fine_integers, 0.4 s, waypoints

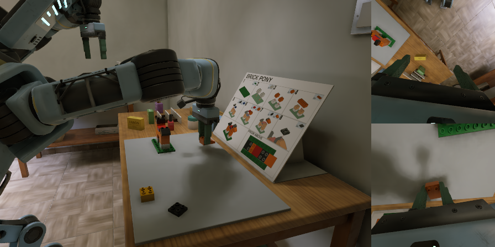R 592 -418 52, 0 0 -100, 44 90 0, 31. L 478 52 334, 0 0 -100, 0 100 0, 110. Base. Camera -32 -850 347, 73 61 -30, 64 -77 0
59233,-41844,5241,-7106,-30576,15,3068,47761,5171,33437,-5,31415,-6,11000,0,0,0

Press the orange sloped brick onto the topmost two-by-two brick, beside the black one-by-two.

58037,-36299,9909,443,-31343,-21,1955,47769,5177,33428,-5,31415,-7,11000,-3,-1,0
